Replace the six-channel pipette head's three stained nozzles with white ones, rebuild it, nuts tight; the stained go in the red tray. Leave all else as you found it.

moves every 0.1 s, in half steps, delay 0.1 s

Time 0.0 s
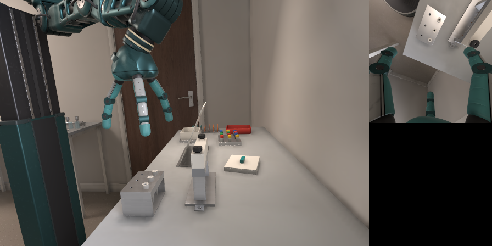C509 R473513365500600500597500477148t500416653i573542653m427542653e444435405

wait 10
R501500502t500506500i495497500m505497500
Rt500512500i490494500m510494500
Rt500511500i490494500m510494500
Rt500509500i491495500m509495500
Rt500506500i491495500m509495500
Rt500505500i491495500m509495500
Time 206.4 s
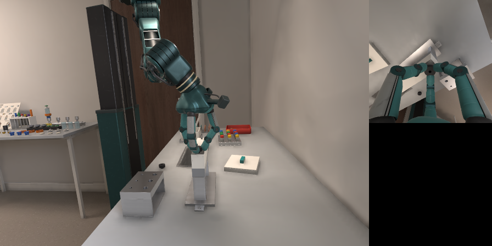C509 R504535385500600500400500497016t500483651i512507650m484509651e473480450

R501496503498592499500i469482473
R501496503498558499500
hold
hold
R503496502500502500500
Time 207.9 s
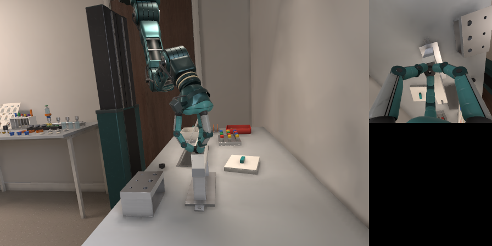C509 R503535385500600500446500584016t500484650i512507650m483510652e475488462

Rt500521488i475487482m530482478
R506498502t500507497i491495495m512493495
Rt500499500i501500500m500500501
Rt500498500m499500500
R503500502t500498500i501500499
Rt500498500i500500499m499501499
Rt500494500i505503499m496502499
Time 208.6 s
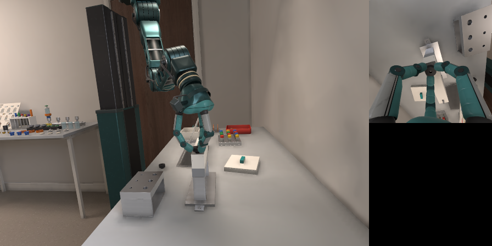C509 R504535385500600500447500585023t500482651i516509651m480511652e475488462

Rt500491501i509505500m493504499
R501498503t500492501i510506501m495503500
R499480502t500495501i506504501
R497464505t500497501i502501501
R482462522500496500500i500500501
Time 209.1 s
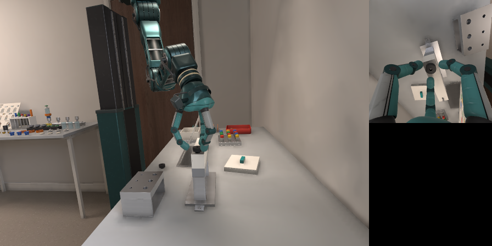C509 R504531385500600500447500585041t500472652i525515652m475515652e475487462

R467476545500492500500
R456500564500490500500
R449524577500488500500
R448536583502486501500
R452538584502486501500
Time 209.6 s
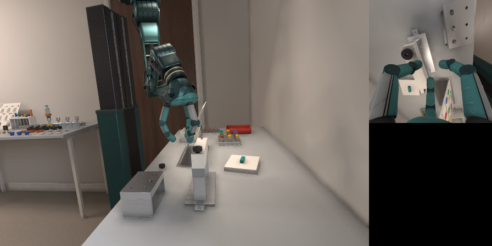C509 R492532402500600500439500579041t500471652i525515652m475515652e468495478

R457542584500486500500
R459544584500486500500
R458544585502486501500
R460544586502486501500
R460544586500486500500
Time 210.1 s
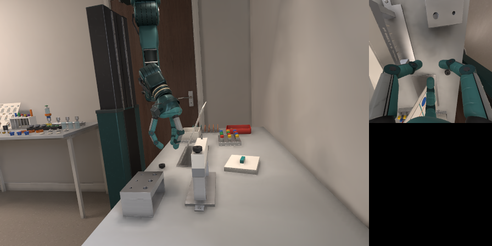C509 R481544425500600500429500571041t500471652i525515652m475515652e463500502

R461544585500486500500
R462546583502484501500
R466550578502486501500
R475562558502490501500
R486570534500494500500
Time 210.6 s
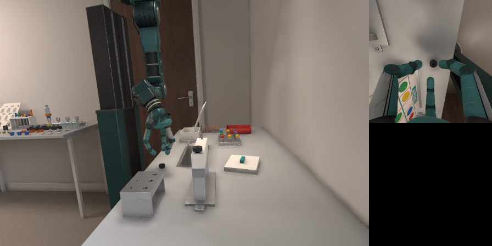C509 R471557446500600500421500561041t500471652i525515652m475515652e464498522

R494546513
R498516503
hold
R500500500
R500502500t500501500i499500500m501499500
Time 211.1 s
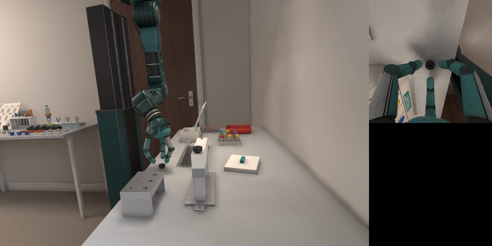C509 R470563447500600500420500560041t500471652i525515652m475515652e465497523

R500516500t500504499i495497499m504498499
R502528501t500501500i499500500m501500500
R500530500
R500526500
R500514500t500499500
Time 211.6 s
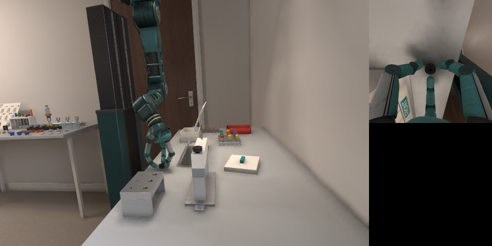C509 R470570448500600500420500560039t500472652i524514652m476514652e465498522

hold
R500500500
hold
Rt500502500i498499500m501499500
Rt500508500i493496500m506496500
R500500500500498500500t500506500i495497500m505497500
Rt500504499i495497498m505497499
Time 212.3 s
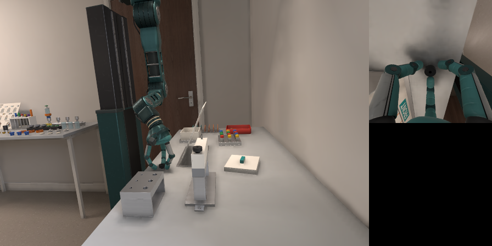C509 R470570448500600500420500560031t500477652i521512652m479512652e465498522

Rt500501500i499499500m501500500
Rt500504500i497498500m503498500
R500500500500502500500
Rt500504500i497498500
Rt500501499i498499499
